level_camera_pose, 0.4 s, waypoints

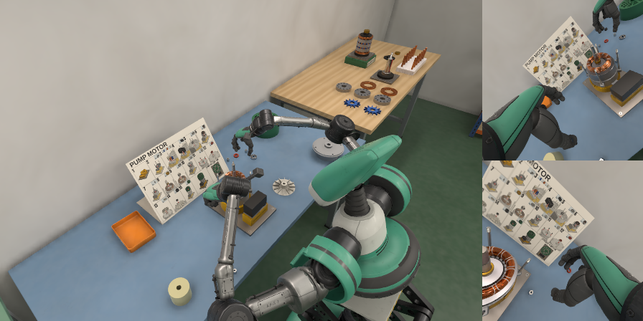R -16 852 1022, 0 100 1, -80 -1 60, 48, tips 15 16 124, 24 78 125, 6 79 125, -10 40 66, -21 39 60. L -86 795 661, 1 100 0, 63 -1 -78, 75, tips 15 -2 124, 23 -92 125, 6 -91 125, -10 -41 66, -21 -39 59. Base. Camera 1056, -2 66 75, 100 3 0
R496713506500600501420499560048t500500500i500500500m500500500r500500500l500500500 L479699415501600500563499422075t500500500i500500500m500500500r500500500l500500500 B500500500

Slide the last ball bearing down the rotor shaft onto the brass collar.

R505732536500600501450500587048 Lt500501500i500499500r500500499
